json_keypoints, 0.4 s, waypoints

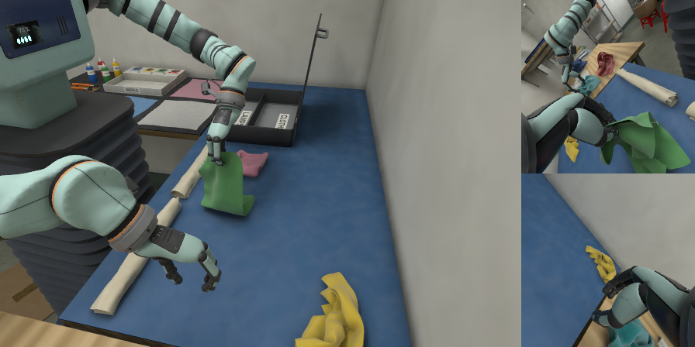R 489 -280 128, 3 1 -100, 99 15 3, 32, tips 12 17 104, 18 62 105, 3 62 105. L 425 14 153, -1 0 -100, 1 100 0, 0, tips 14 -35 103, 18 -46 104, 4 -48 104. Base. Camera 662 -528 527, -21 79 -58, 97 25 0
{"right": {"points": [485.0, -280.4, 248.4, 463.4, -283.4, 127.6, 514.8, -275.8, 129.4], "thumb": [12.3, 17.3, 104.4], "index": [17.7, 61.8, 105.4], "middle": [3.3, 61.8, 105.4]}, "left": {"points": [425.4, 13.6, 272.6, 424.7, 23.9, 152.7, 424.6, 3.9, 152.6], "thumb": [13.5, -34.6, 102.7], "index": [18.1, -46.1, 103.8], "middle": [3.9, -47.9, 104.0]}, "base": [0.0, 0.0, 0.000]}

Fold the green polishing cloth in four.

{"right": {"points": [493.8, -282.7, 249.6, 472.9, -284.9, 128.6, 524.4, -277.9, 130.8], "thumb": [12.5, 17.4, 104.4], "index": [17.6, 60.9, 105.3], "middle": [3.4, 61.0, 105.3]}, "left": {"points": [424.5, -17.6, 243.1, 424.9, -7.7, 123.1, 424.5, -27.7, 123.1], "thumb": [14.0, -40.5, 100.0], "index": [17.6, -41.0, 101.7], "middle": [3.9, -45.8, 103.1]}, "base": [0.2, 0.0, 0.000]}
